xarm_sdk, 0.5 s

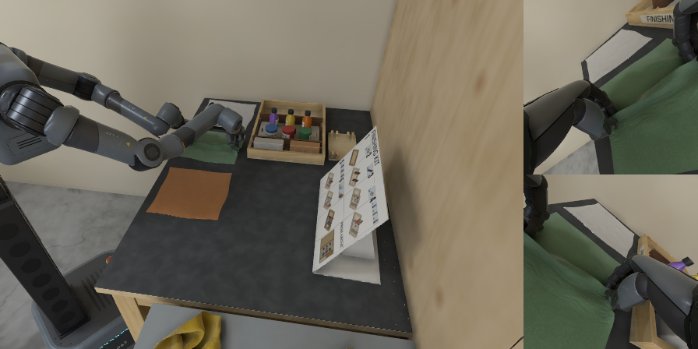R 709 -193 835, -1 3 -100, 79 61 1, 0, tips 18 45 121, 25 59 124, 6 56 123, -14 43 56. L 594 -43 837, 2 -2 -100, -80 -60 0, 6, tips 18 -39 122, 25 -62 124, 6 -61 123, -13 -42 62. Base. Camera -30 -1138 1679, 53 55 -64, 73 -69 1
right.set_servo_cartesian([708.8, -193.1, 835.2, 179.2, -1.9, 127.5])
right.set_gripper_position(0)
right.move_thumb(17.7, 45.2, 120.6)
right.move_index(24.6, 58.8, 123.7)
right.move_middle(5.6, 55.7, 123.0)
right.move_ring(-13.6, 42.9, 56.2)
left.set_servo_cartesian([593.8, -43.3, 836.9, -179.8, -1.7, -53.3])
left.set_gripper_position(55)
left.move_thumb(17.5, -38.5, 121.6)
left.move_index(24.8, -61.5, 123.8)
left.move_middle(5.6, -61.0, 123.2)
left.move_ring(-13.4, -41.8, 61.7)
base.move(0.0, 0.0, 0.0)

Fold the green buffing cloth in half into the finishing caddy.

right.set_servo_cartesian([706.7, -195.8, 829.0, 179.8, -2.0, 127.4])
right.move_thumb(20.1, 63.0, 111.9)
right.move_index(23.6, 47.8, 119.6)
right.move_middle(5.6, 45.9, 118.2)
right.move_ring(-13.5, 43.0, 56.1)
left.set_servo_cartesian([603.8, -36.2, 837.4, -179.9, -1.7, -53.3])
left.set_gripper_position(237)
left.move_thumb(16.9, -25.2, 123.5)
left.move_index(25.7, -68.5, 124.6)
left.move_middle(5.6, -68.5, 124.9)
left.move_ring(-13.5, -40.2, 66.4)
base.move(0.1, 0.0, 0.0)
